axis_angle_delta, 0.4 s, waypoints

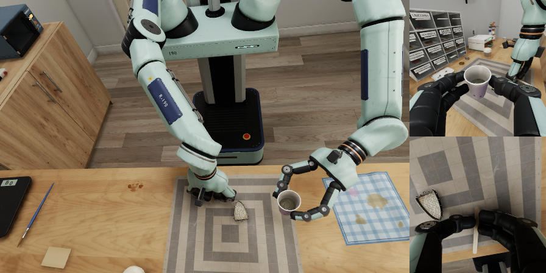R 763 -4 13, 0 0 -100, -28 -96 0, 3, tips 0 -15 158, 15 11 159, -15 11 159. L 830 205 138, 52 -78 -34, -83 -56 0, 41, tips 0 33 176, 15 -31 178, -15 -30 178. Camera 1044 85 744, -57 -14 -81, -5 99 -14

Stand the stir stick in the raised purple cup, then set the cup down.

right position: 0.1 0.3 4.2; rotation: 0.29 -0.58 0.76 4.4; gripper: 0.0; thumb: 0.0 0.1 -0.1; index: 0.0 -0.1 0.0; middle: 0.0 -0.1 0.0
left position: 0.0 0.0 0.0; gripper: 3.7; thumb: 0.0 -0.2 0.0; index: 0.0 0.2 0.0; middle: 0.0 0.1 0.0
